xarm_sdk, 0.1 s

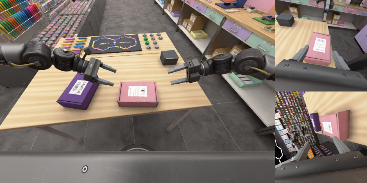R 473 -173 193, 1 91 -40, 0 -40 -91, 80. L 475 128 193, 1 -87 -50, -100 1 -5, 80. Base. Head 0 54. Camera 123 0 552, 59 0 -81, 0 -100 0
right.set_servo_cartesian([473.4, -172.9, 193.2, -113.8, 0.0, -0.5])
right.set_gripper_position(616)
left.set_servo_cartesian([475.4, 127.9, 192.8, -174.6, -59.9, -95.5])
left.set_gripper_position(620)
base.move(0.0, 0.0, 0.0)
head.move(0.1, 54.0)

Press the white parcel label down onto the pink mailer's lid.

finish()
